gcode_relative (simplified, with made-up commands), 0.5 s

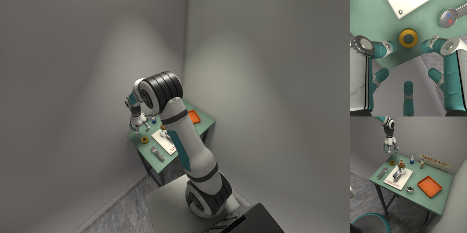R 612 127 167, 0 0 -100, -41 91 0, 70, tips 0 -43 147, 41 -13 147, 25 35 147, -25 35 147, -41 -14 147. Base. Head -26 47. Camera 15 153 887, 61 -30 -74, -44 -90 0

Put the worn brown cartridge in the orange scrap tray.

G91 G1 X-10.2 Y-67.8 Z61.9 A-0.2 B-0.1 C-14.9 S70.0
